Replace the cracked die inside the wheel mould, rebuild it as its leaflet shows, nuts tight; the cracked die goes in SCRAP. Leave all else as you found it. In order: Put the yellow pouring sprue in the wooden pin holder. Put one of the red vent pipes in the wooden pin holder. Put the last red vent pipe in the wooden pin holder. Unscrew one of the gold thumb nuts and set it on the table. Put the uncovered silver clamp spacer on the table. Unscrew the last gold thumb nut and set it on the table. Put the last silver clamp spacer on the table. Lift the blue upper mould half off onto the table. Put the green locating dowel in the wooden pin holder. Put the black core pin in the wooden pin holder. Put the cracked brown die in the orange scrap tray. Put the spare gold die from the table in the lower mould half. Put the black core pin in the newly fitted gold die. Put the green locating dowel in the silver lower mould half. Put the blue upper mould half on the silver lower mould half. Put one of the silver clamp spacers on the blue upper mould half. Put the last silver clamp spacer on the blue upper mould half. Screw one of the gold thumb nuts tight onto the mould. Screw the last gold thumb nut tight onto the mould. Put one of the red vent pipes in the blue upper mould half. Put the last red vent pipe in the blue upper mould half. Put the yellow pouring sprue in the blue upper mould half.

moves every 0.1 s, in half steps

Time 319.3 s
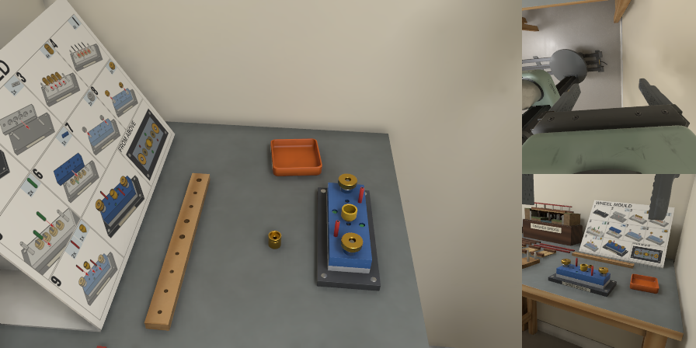C540 R604581397500600500509500600110e622524309

hold
R485500495500512500500
R459500486500530500460
R434500476500542500460
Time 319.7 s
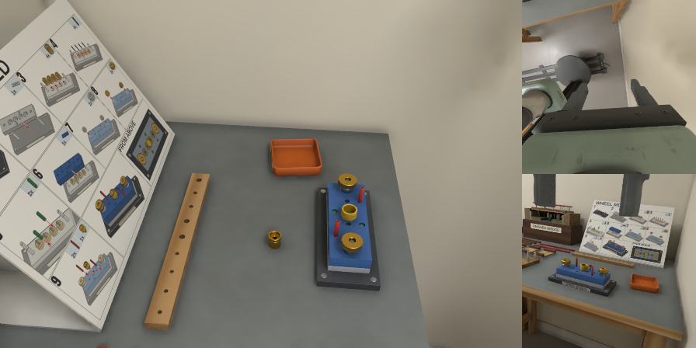C540 R600581396500600500520500598080e621524308

R416500469500546500460
R406504464500546500462
R402506463500546500500
R402506465500546500500
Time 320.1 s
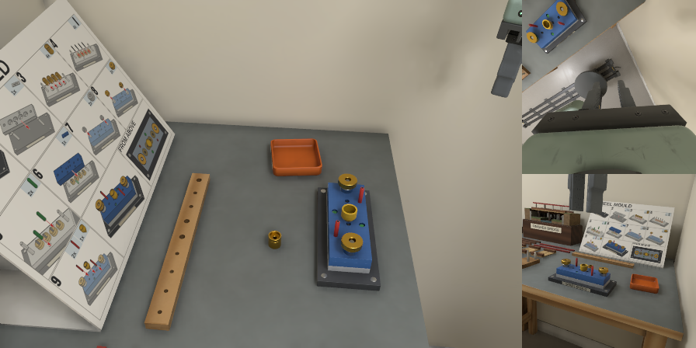C540 R578581387501600500556500583032e616524305

R404508467500544500500
R404514464499544501500
R404518464500546503500
R406522467501546501500
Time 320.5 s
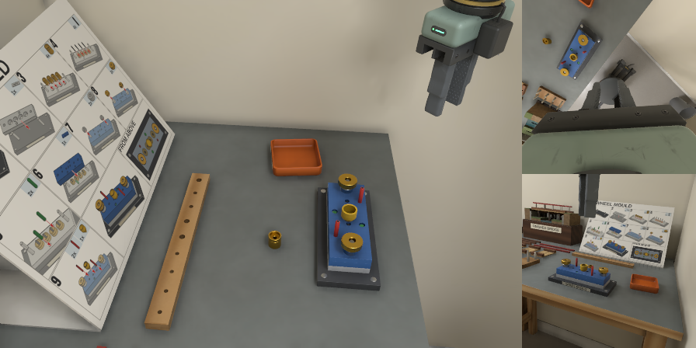C540 R556585380500600500581500558032e609525305

R408528466500546500500
R412538467500546500500
R416548469500544500500
R427562475499544501500
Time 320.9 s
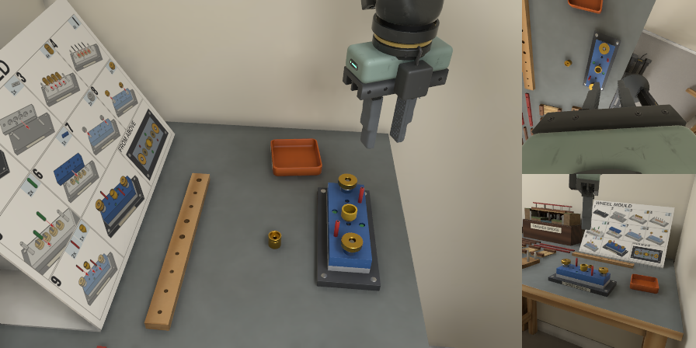C540 R537594373501600500596499527032e599528306

R443574480500546503500
R462574486501546501500
R482560492500546500500
R493540498500532500500
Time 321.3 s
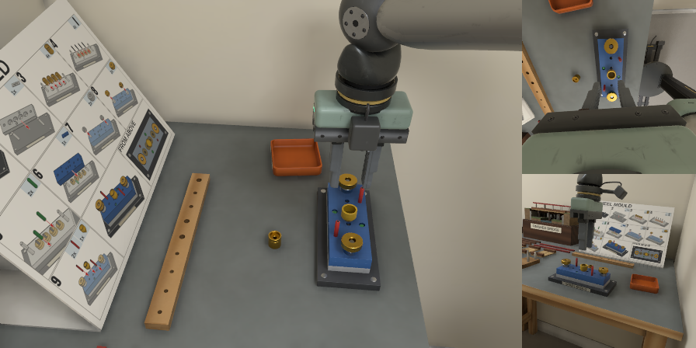C540 R530609370501600500600499493032e592531307

R497516500500514500500
R500502500
hold
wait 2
R500500497 B500499500
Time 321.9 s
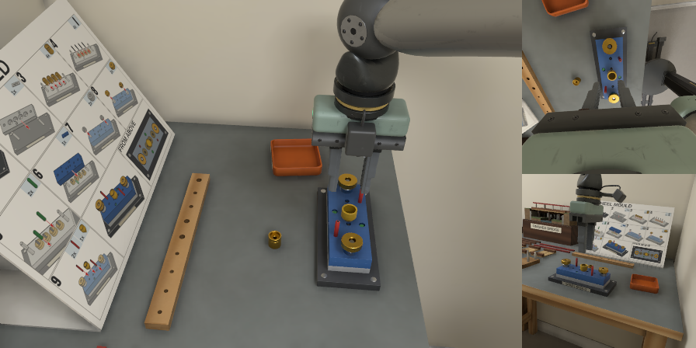C540 R530610370500600500600500490032e592531307

R499500493 B500497500
R499500490 B500495500
R500500489 B500494500
R499500487 B500493500
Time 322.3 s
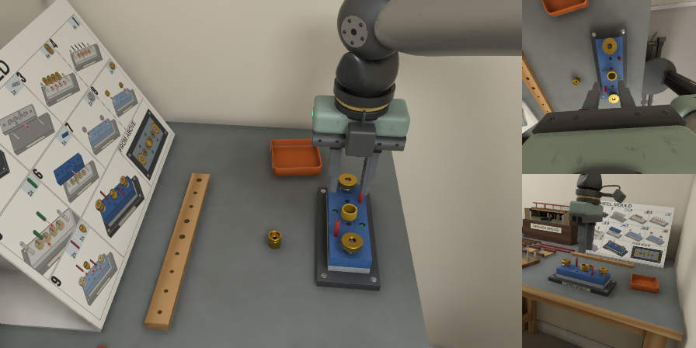C540 R530610370500600500600500490032e592531308

R496498484 B500492500
R496498481 B500491500
R499500479 B500490500
R498502477 B500489500
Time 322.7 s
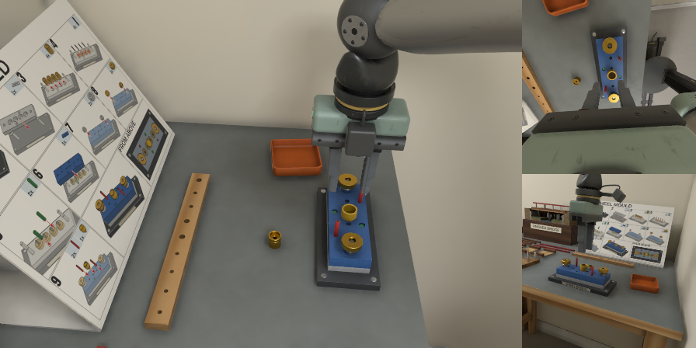C540 R530610370500600500600500490032e594529310

R497500476 B500488500
R497500473 B500486500
R498500472 B500486500
R498500472 B500485500
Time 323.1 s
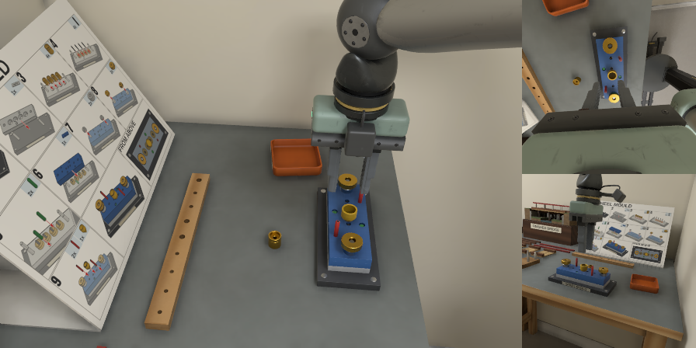C540 R530610370500600500600500490032e596528312

R498498469 B500485500
R497500470 B500484500
R496500466 B500484500
R497500467 B500484500
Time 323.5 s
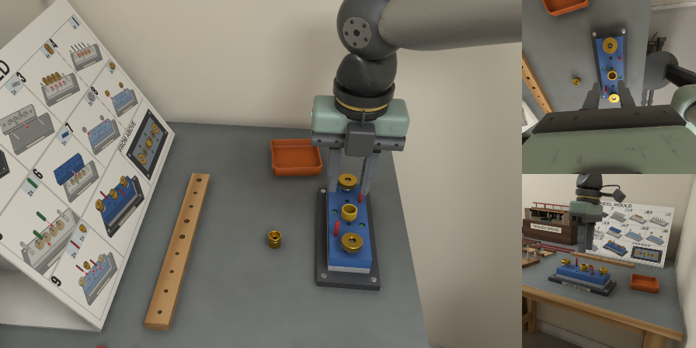C540 R529610370500600500600500490032e598526316

R498500466 B500484500
R497500467 B500484500
R497500467 B500483500
R495500469 B500484500
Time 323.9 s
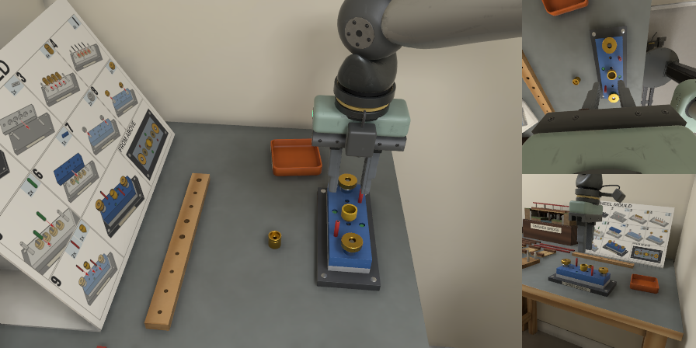C540 R530610370500600500600500490032e600525320

R497500470 B500484500
R497500470 B500485500
R498500472 B500485500
R497500470 B500486500
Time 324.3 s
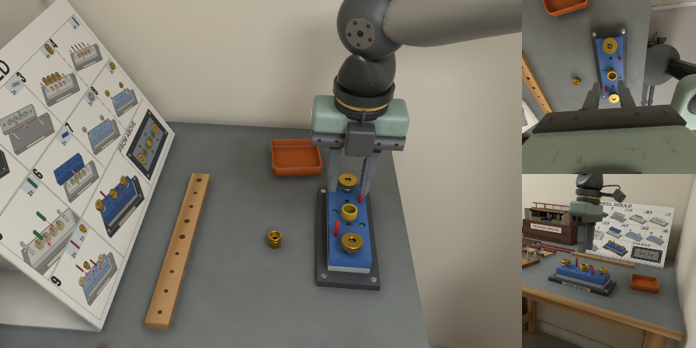C540 R530610370500600500600500490032e603524324

R498500474 B500487500
R498500474 B500488500
R498500477 B500489500
R498500480 B500490500
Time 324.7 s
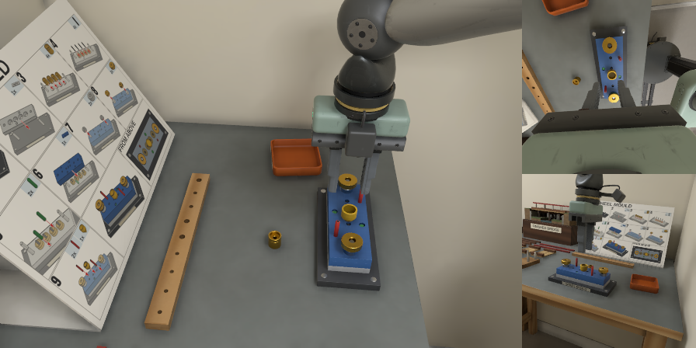C540 R530610370500600500600500490032e604523327

R499500482 B500491500
R498500483 B500492500
R498500486 B500493500
R499500490 B500494500
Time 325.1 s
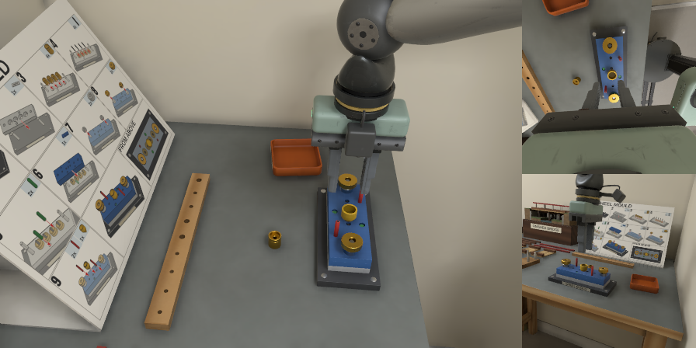C540 R530610370500600500600500490032e605522330

R500500492 B500496500
B500497500
hold
R500500500
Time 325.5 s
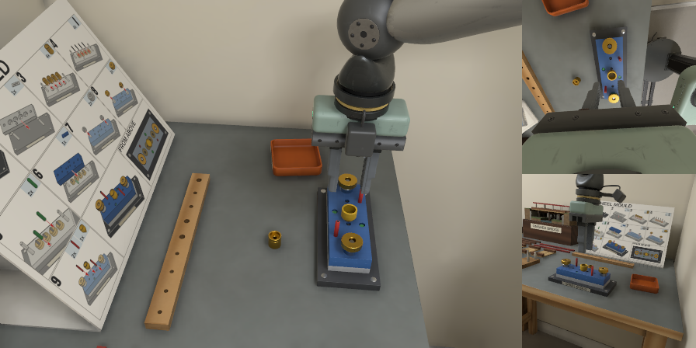C540 R530610370500600500600500490032e606522331

hold
hold
hold
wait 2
R500502500e496490501
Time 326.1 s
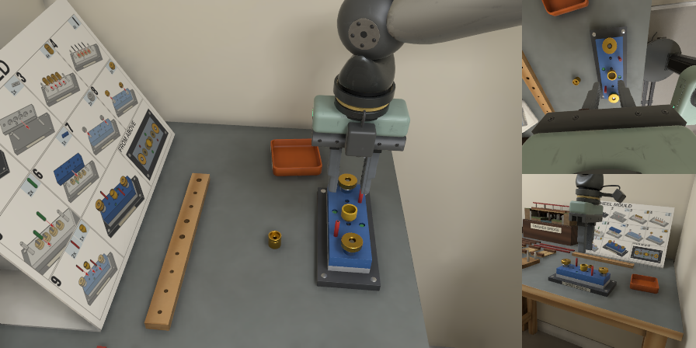C540 R530610370500600500600500490032e606522331

Re494484503
Re493482504
Re493480504
Re491476505
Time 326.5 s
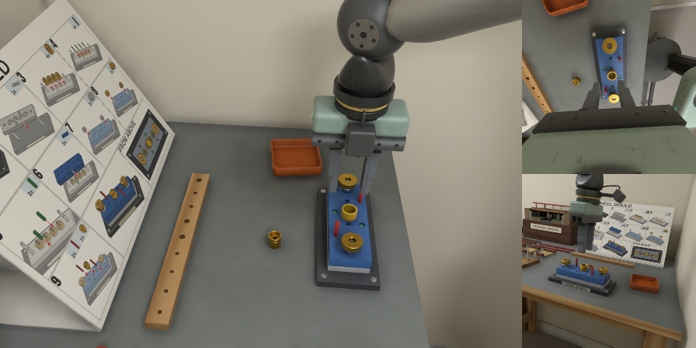C540 R530610370500600500600500490032e604518331

Re488472505
Re488470505
Re487468507
R500502500e486468508
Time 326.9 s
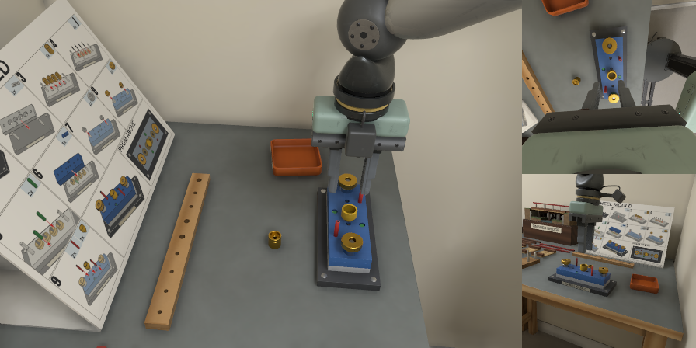C540 R530610370500600500600499490032e602512333

Re484468507
Re484468507
Re484468509
Re484468509
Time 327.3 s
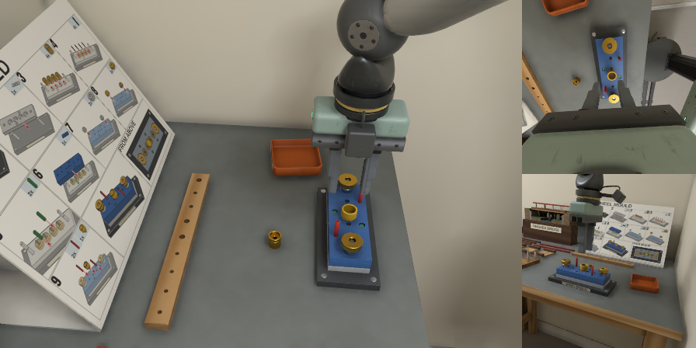C540 R530610370501600500600499490032e598505334

Re483468508
Re481470509
Re481470509
Re481470509
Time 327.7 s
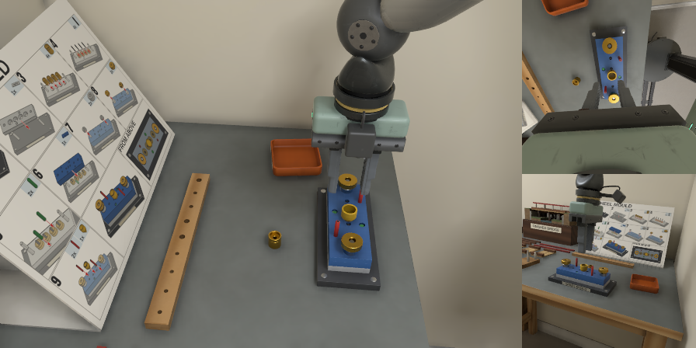C540 R530610370501600500600499490032e594498336

Re481470509
R500498500e481472509
Re483476508
Re487482507
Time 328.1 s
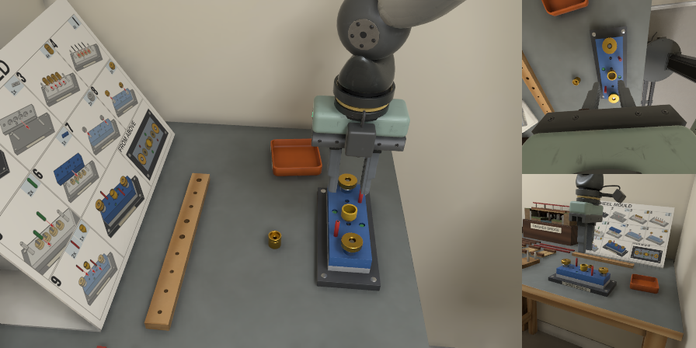C540 R530610370500600500600500490032e590492338

Re490486507
hold
Re496492501
R500498500
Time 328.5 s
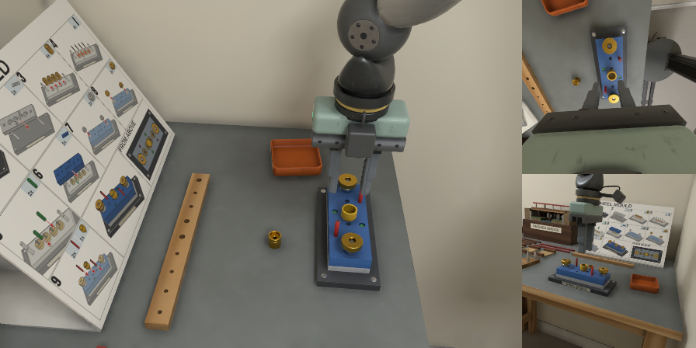C540 R530610370500600500600500490032e588489339

hold
hold
hold
R507512502
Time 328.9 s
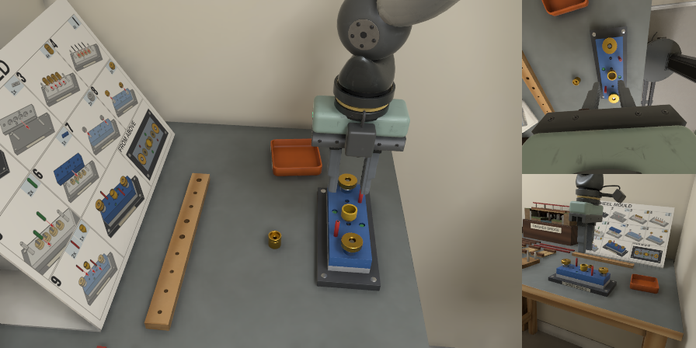C540 R530610370500600500600500490032e588489339

R511528503
R508540503
R506544500
R503542500
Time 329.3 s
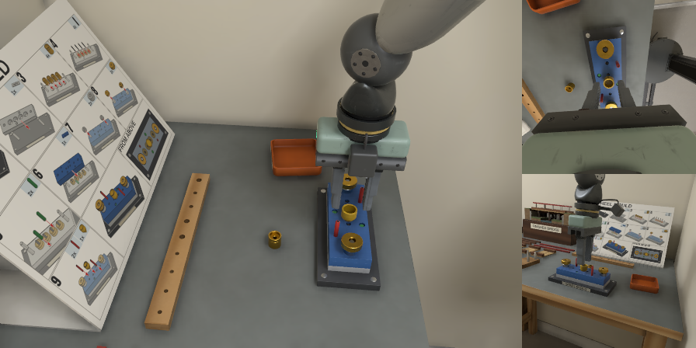C540 R532619370501600500600499490032e585492342

R500532500
R500518500
R500506500
hold
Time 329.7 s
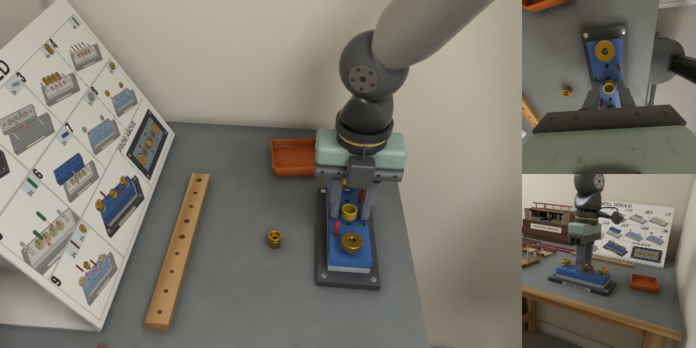C540 R532623370500600500600500490032e582494343

R500500500500500500468
hold
hold
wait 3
R500486500
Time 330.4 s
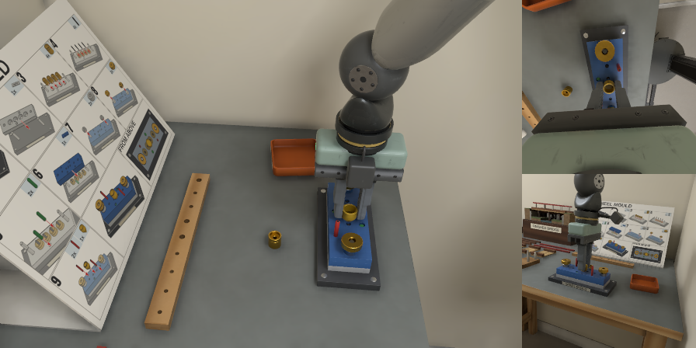C540 R532623370500600500600500490021e582494343

R496470501
R474462513
R448464526
R427474536
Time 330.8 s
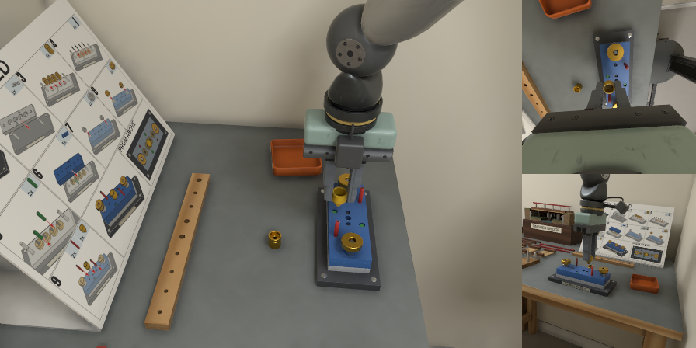C540 R526615373500600500600500490021e583493342

R415484541
R411494545
R409500546
R409504546
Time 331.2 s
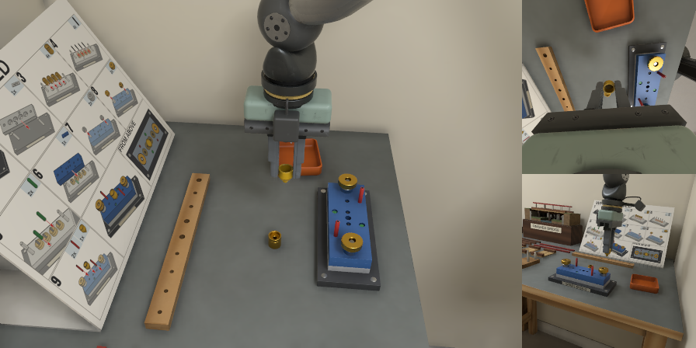C540 R509613382501600500600499490021e572504347

R409508546
R409514546
R411520545
R416532542
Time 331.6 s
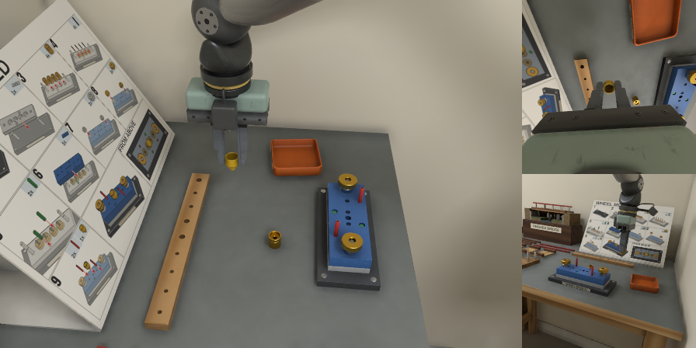C540 R486616393501600500600499490021e559522354

R424540538
R447544528
R471542516
R488524508
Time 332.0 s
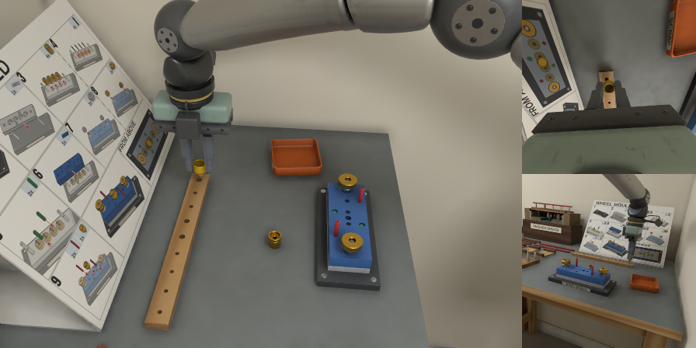C540 R475625399501600500600499490021e551543358

hold
hold
hold
R499502499
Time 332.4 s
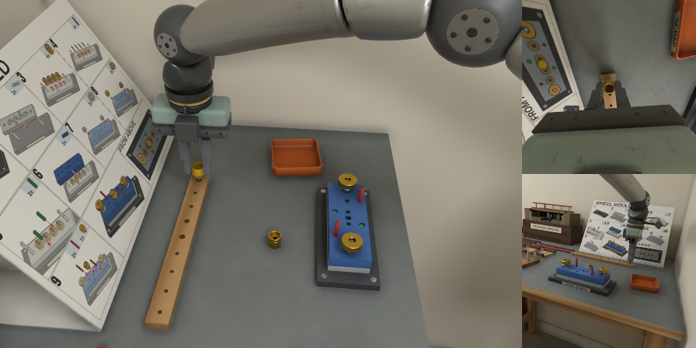C540 R474627399500600500600500490021e551544358

R499504499
R499508499
R500514500500500503500
R500512500
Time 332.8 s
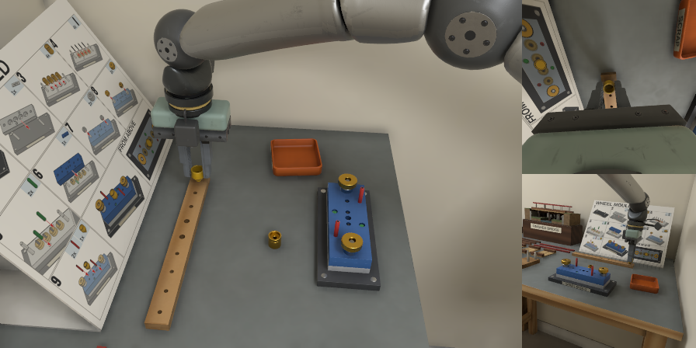C540 R474629399500600500600500490021e551544358

R500504500500500500500
hold
hold
hold
R500500500500500500511
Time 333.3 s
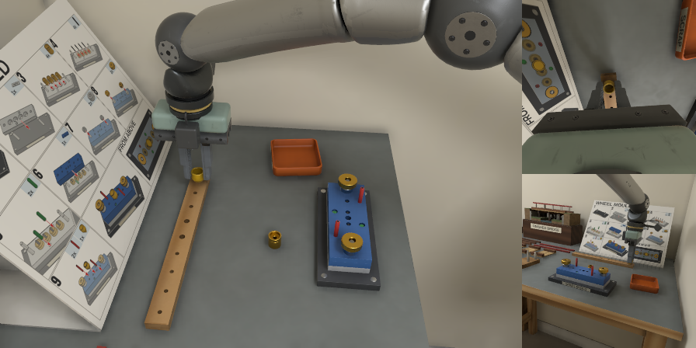C540 R474629399500600500600500490021e551545358

hold
hold
hold
R500492500
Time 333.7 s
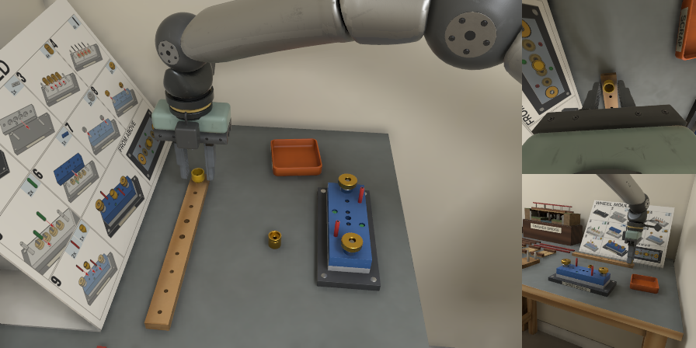C540 R474629399500600500600500490032e551545358

R501476501
R511456498
R527440491
R550438483500500500484e540402490
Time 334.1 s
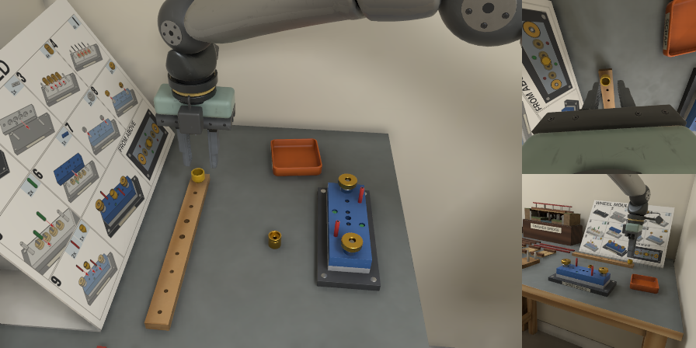C540 R477620398499600500600501490032e554536357

R573448476e553388486
R589462469e560390480
R596472465
R600482467
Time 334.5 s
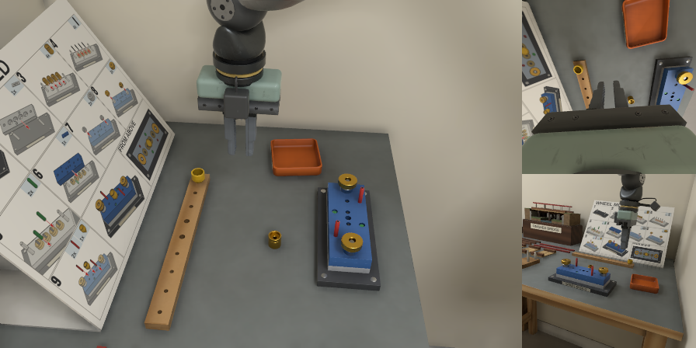C540 R495611392499600500600501490016e567512353

R602488468
R600494467
R602500465
R599506465
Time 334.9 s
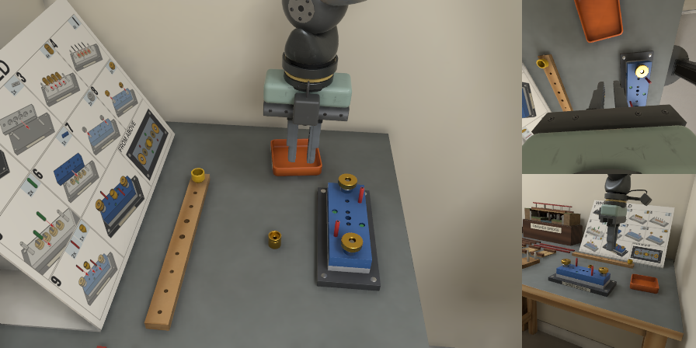C540 R517609385499600500600501490016e580497347

R597512467
R583520472
R559528481
R533524488
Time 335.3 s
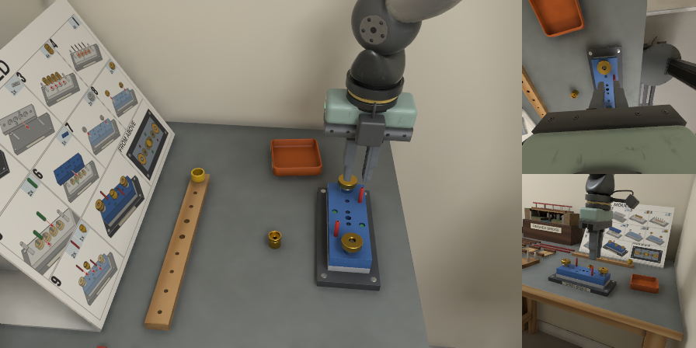C540 R535614378499600500600501490016e589490344

R513510496
hold
hold
hold
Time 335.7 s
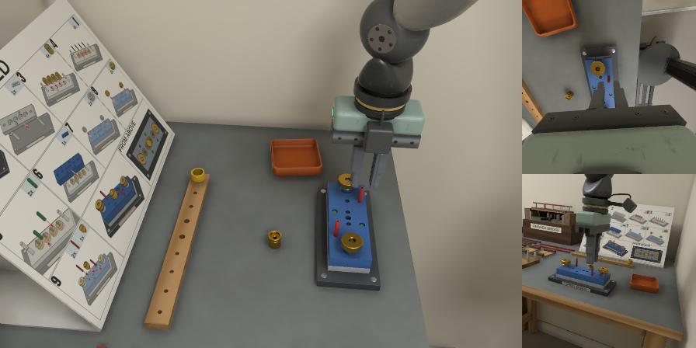C540 R537615378499600500600501490016e589490344

R500506500
R500514500
R499526501
R500532500
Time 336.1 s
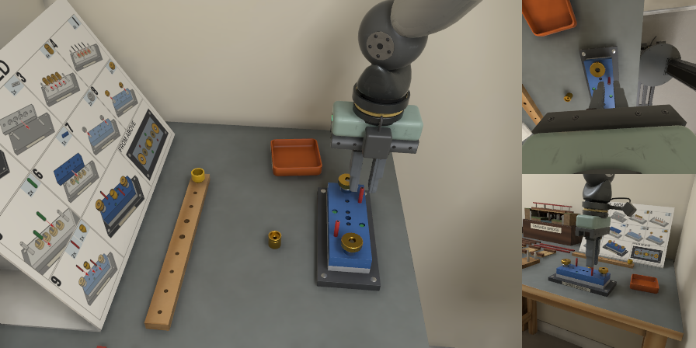C540 R537618378500600500600501490016e587491345

R500522500
R500508500
hold
hold
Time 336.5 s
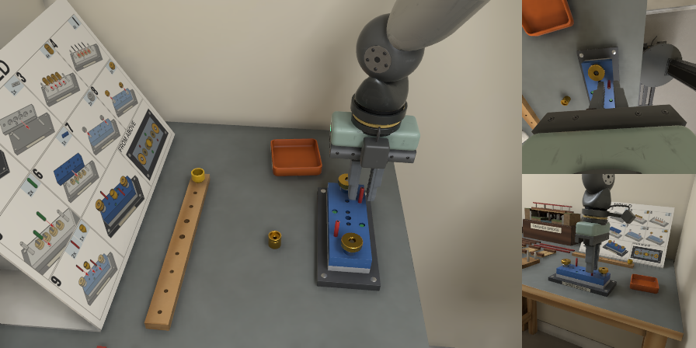C540 R537621378500600500600500490016e585493346

R500500500500500500484
hold
hold
hold
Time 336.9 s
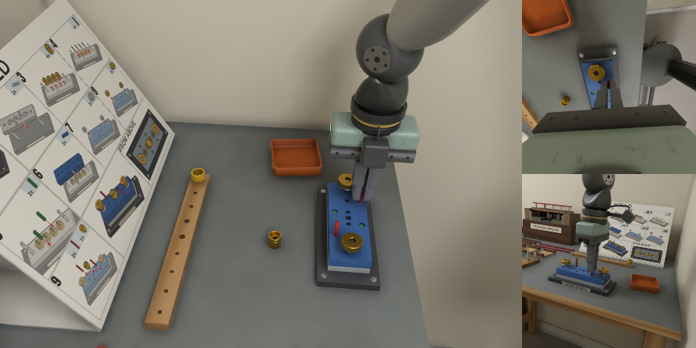C540 R537621378500600500600500490005e585493346

hold
hold
R500486500
R494470500
R472462505
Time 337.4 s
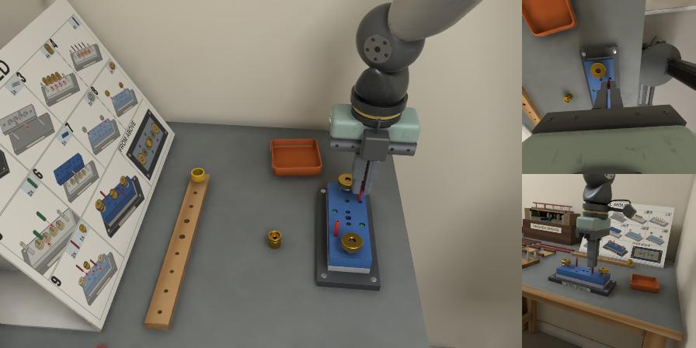C540 R536617378499600500600501490005e587492345

R443464512
R419474515e470522512
R407484518
R400492519500500500500
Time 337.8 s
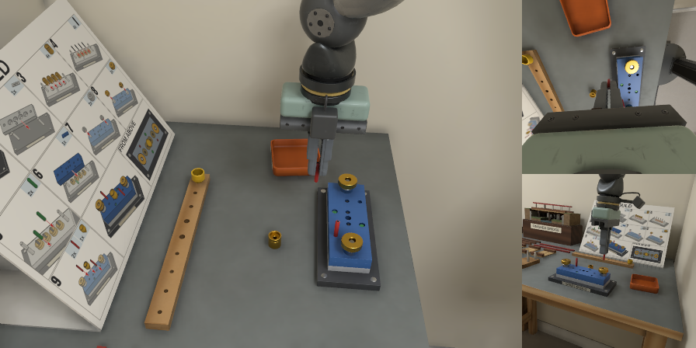C540 R517612382500600500600500490005e581496346

R397498519
R400504519
R402510521
R400514519
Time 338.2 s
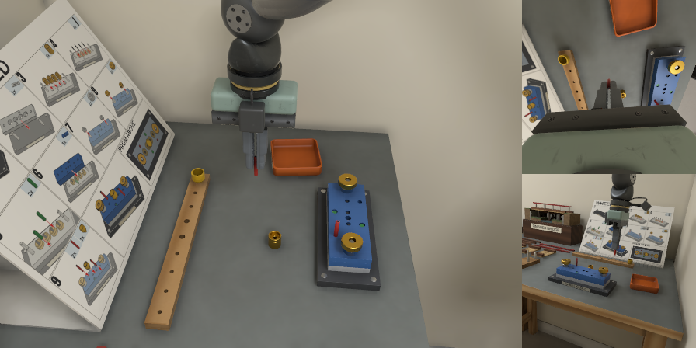C540 R495613386500600500600499490005e567509350

R402520518
R406530516
R414540517
R440544512
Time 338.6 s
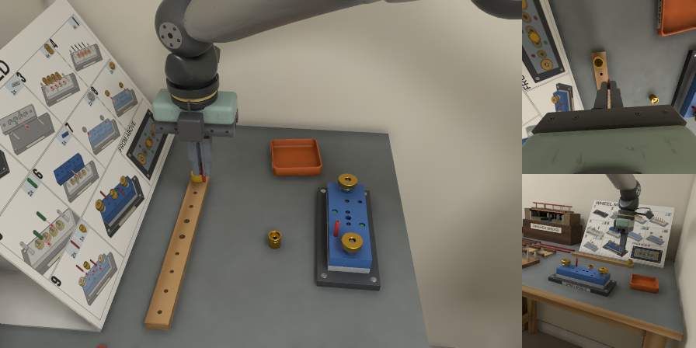C540 R476620390501600500600499490005e554530353

R469542507
R487524504
hold
hold
